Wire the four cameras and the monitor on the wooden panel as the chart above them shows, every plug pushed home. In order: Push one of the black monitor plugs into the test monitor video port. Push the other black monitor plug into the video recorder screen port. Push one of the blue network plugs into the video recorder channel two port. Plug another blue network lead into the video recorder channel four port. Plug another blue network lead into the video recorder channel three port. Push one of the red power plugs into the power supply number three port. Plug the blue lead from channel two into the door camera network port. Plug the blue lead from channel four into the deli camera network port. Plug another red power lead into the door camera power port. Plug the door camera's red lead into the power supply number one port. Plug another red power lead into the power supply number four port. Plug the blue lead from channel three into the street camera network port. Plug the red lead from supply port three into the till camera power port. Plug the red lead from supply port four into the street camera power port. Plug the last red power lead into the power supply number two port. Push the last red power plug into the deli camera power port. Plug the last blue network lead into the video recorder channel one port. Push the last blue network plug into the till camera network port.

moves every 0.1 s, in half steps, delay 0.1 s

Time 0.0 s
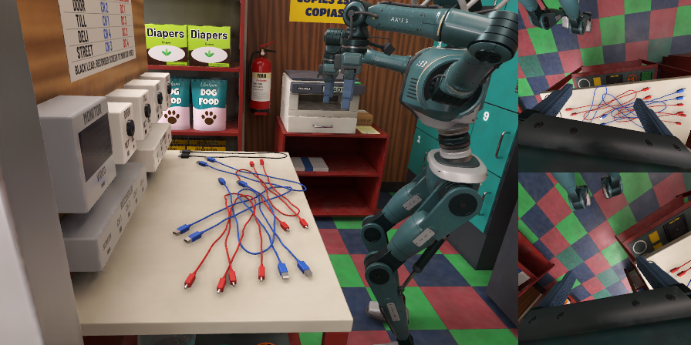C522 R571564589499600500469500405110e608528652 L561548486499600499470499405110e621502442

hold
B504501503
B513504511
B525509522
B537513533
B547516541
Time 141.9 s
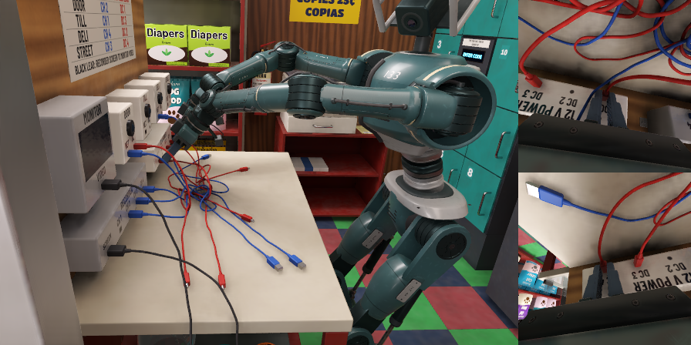C522 R435592537443582498503500400011e526527578 L436593490435576496504499400011e526536444

hold
R494500501 L493498500
R502500501 L502498501
R504500501
L502498501
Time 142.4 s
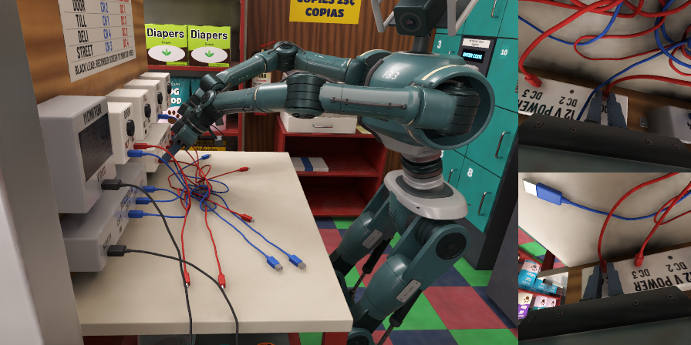C522 R435592537442581498504500400011e527526579 L436593490433574497504499400011e526535442

R502500501500502500500
hold
hold
R502500501500500500515 L502498501500500500515
hold
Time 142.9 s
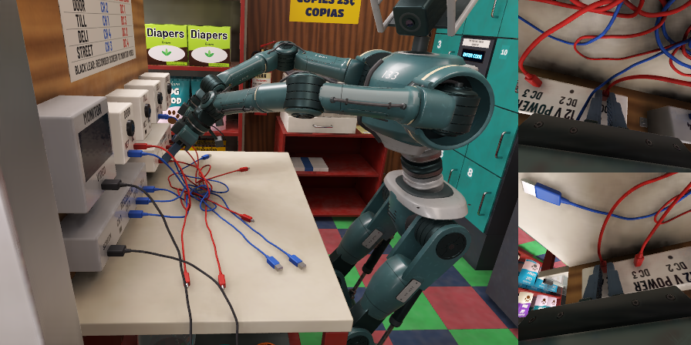C522 R435592537441581498503500400011e527526579 L436593490433574497504499400011e526535442

hold
R500498500
hold
R503496499 L503496499
R507494500 L508488498
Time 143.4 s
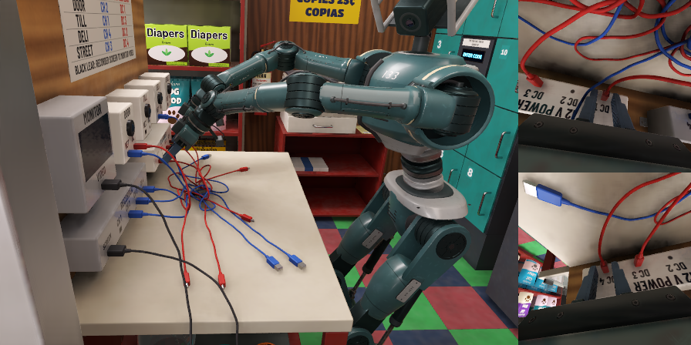C522 R436592537442581498503500400026e527526579 L436593490433574497504499400026e526534442

R513484502 L519476494
R520472502 L532464488
R527454504500504500500 L543454476
R528438505500506500514 L550448466500498500500
R527422506498510499500 L547440457498490499500
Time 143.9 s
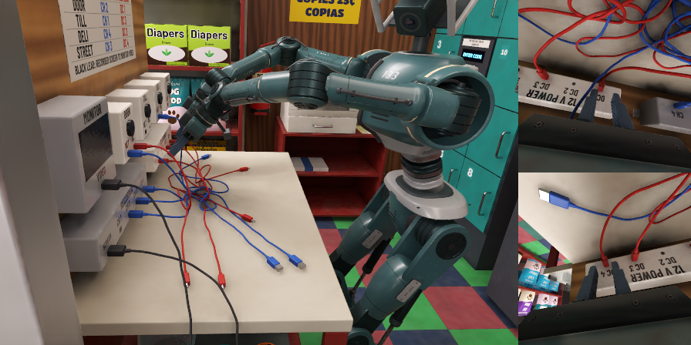C522 R441583538441581500501500400027e531519584 L444584486433574497505500400026e528524430

R525410510499512497500e523448509 L540432450499480497500
R524406511501514498500 L528420442499466497500
R521408512500516500500 L519412430501454496500
R516424516500524500500 L518420425501444496500
R510442521501532498500 L520436422501438496500e514462507
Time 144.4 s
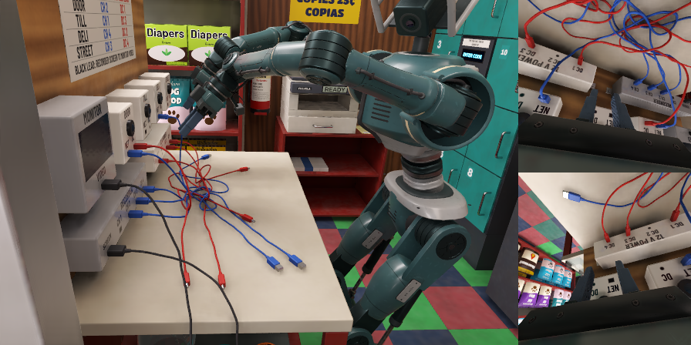C522 R448559541442581507487499401040e536507585 L453563470438575478533500406026e532510423

R502464521501542498500 L528460417501434496500e510472510
R500484524500552500500 L535476417501430496500
R503498524500556500500 L542484425502430497500
R507506522501556498500 L546488432502430497500
R516524519501556498500 L554498440502428497500
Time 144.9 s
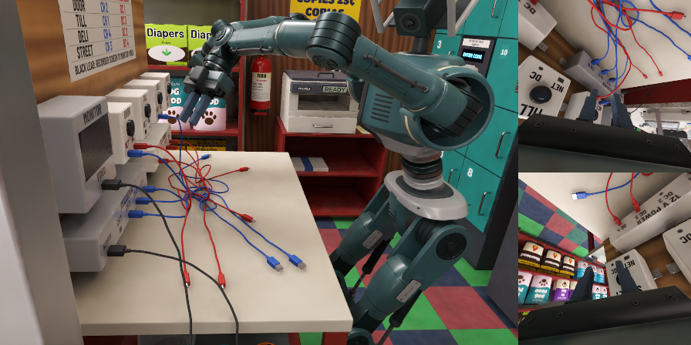C522 R449552547452582531445499417040e533504575 L463554449464577448583500444026e534506424

R523544516502556501500 L557514449502428497500
R530568513502552501500 L559540460501430498500e496506502
R536584508500550500500 L559562470501430498500e493514500
R541594504498550499500 L559574482503428499500
R542594499500548500500 L556582490503430499500
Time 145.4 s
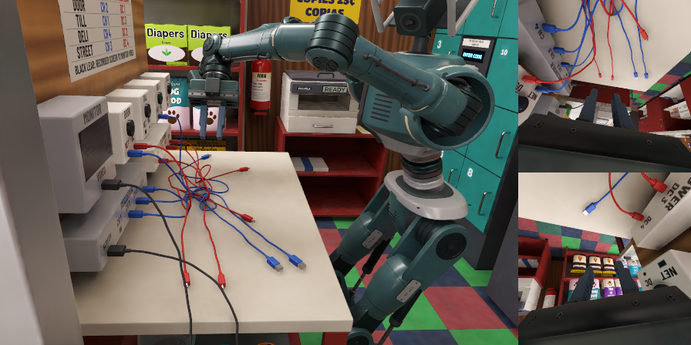C522 R457569550473582551411500454040e528510568 L479563438505579439600500509026e532510423

R537592496500546500500 L552584499503430499500
R526584494500542500500 L548582508504430501500
R507572493500536500500 L541582514503432502500
R491562492500530500500 L535582519502436501500
R481548492498522499500 L525576520502446501500
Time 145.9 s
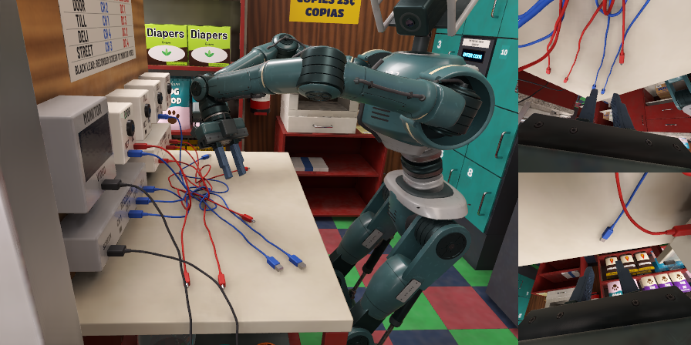C522 R463590549494582557401500490040e523522561 L491584438537581454578500563026e529522420

R478534492500516500500 L516566519502458501500
R483520496500510500500 L510546514502472501500
R492512497500504500500 L504524508502484501500
L502510504
hold
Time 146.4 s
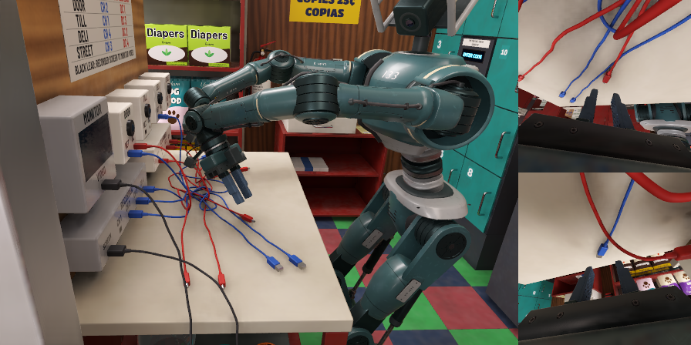C522 R459599548503582557400500504040e520533551 L495600442550582471550500587026e528532419

hold
hold
hold
R502510504500506500500 L502510497500508500493
R505522506500512500500 L506522495500516500500
R507528505500514500500 L506528495500518500500
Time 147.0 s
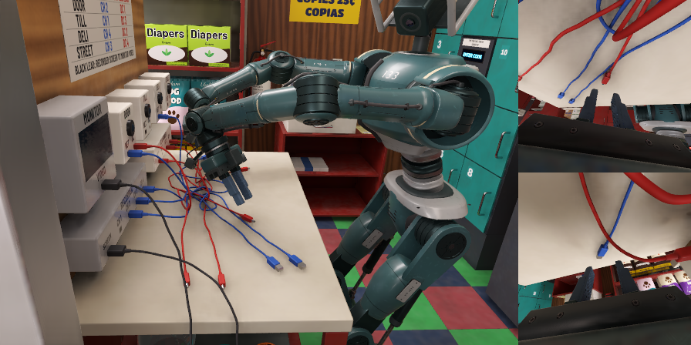C522 R459600548503582557400500506040e520534551 L496601442549582470552500585026e528533419

R507526505500512500500 L505526496500516500500
R505528503 L502528497500510500500
R502532501500502500500 L500532500
R500526500 L500526500
R500518500 L500516500
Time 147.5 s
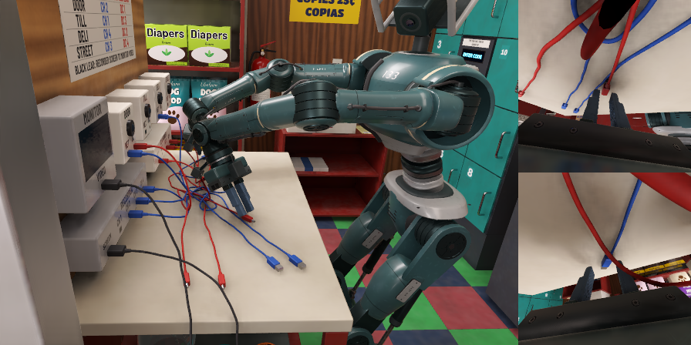C522 R461608549508582557401500514040e520540549 L496609441545582465562500579019e528536419

R500510500 L500504500
R500508500 L500498500
hold
hold
R500504500500500500460 L499500502500500500481
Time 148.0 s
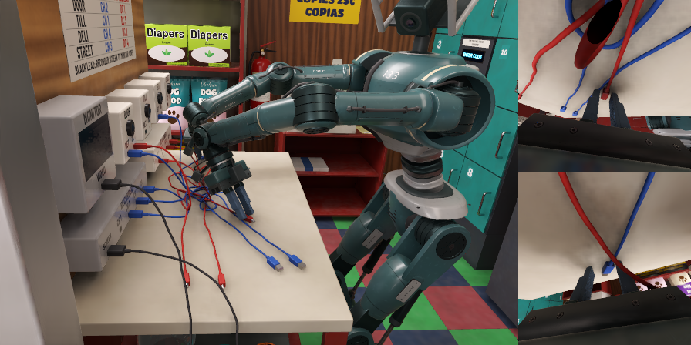C522 R461610549508582557401500514040e520542548 L497610441545582465562500579019e528537419

hold
hold
hold
hold
hold
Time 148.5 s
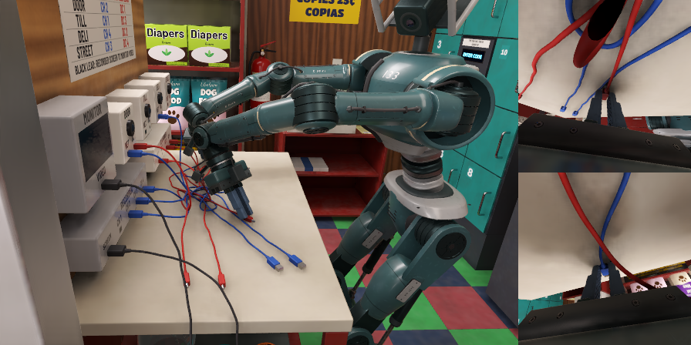C522 R461610549508582557401499514014e520542548 L497610441545582465562500579011e528537420

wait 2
R499500502 L498494499
R499494502 L498486499
R499480502 L500468500
R502464501 L500450500500502500500e502466497
R502450501 L498434496500506500500e506454495
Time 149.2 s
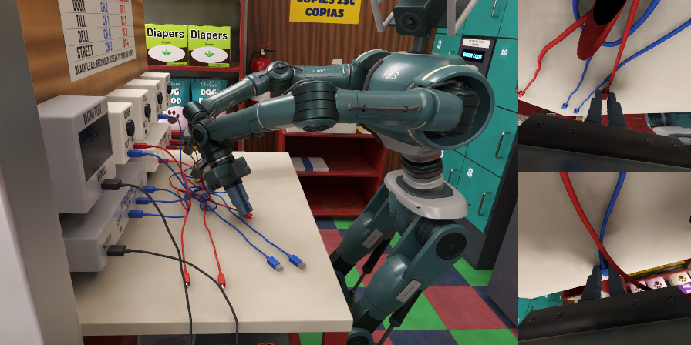C522 R461608549508582557401500514014e520540549 L496607441545582465562500579011e528535419

R502440501500498500500 L494424491500512500500
R505434503500492500500 L486414485500524500500
R511430505500488500500 L476408479500534500500
R516426509500482500500 L468408476498544499500
R518424510498476499500 L460414477499552502500
